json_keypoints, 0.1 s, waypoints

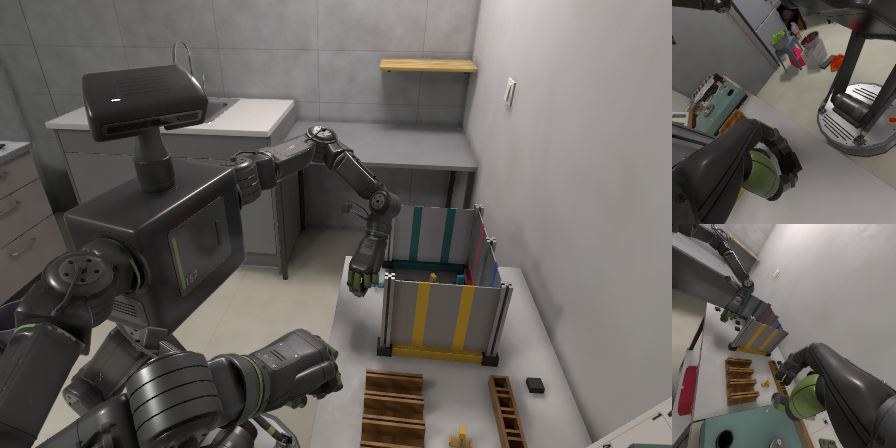R 433 -225 337, 12 32 -94, 33 88 34, 17, tips 15 31 124, 24 63 125, 6 63 125, -10 40 66, -21 40 59. L 333 287 94, 1 3 -100, 13 99 3, 24, tips 15 -27 124, 23 -66 125, 6 -65 125, -9 -40 63, -21 -39 56. Base. Camera 605 -554 793, -33 80 -50, 93 37 0
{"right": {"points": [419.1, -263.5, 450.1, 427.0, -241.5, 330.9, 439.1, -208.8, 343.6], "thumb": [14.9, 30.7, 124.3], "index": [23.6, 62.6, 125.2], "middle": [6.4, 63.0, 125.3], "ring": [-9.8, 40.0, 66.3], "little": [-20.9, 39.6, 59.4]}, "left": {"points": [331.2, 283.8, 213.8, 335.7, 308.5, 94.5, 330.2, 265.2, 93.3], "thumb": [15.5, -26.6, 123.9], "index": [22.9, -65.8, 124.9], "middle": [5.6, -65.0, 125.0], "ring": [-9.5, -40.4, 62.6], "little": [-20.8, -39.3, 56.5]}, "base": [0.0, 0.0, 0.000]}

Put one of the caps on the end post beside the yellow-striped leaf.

{"right": {"points": [419.7, -265.2, 449.5, 427.5, -242.8, 330.3, 439.8, -209.7, 343.3], "thumb": [15.0, 30.1, 124.2], "index": [23.7, 63.6, 125.4], "middle": [6.4, 63.1, 125.3], "ring": [-9.9, 40.0, 66.2], "little": [-20.6, 39.6, 59.6]}, "left": {"points": [365.3, 260.9, 298.5, 366.7, 280.5, 179.2, 367.9, 251.1, 178.0], "thumb": [20.0, -68.3, 104.3], "index": [20.6, -44.8, 116.9], "middle": [5.2, -43.0, 114.0], "ring": [-10.0, -40.4, 58.7], "little": [-20.7, -39.6, 53.8]}, "base": [-0.3, 0.2, 0.000]}
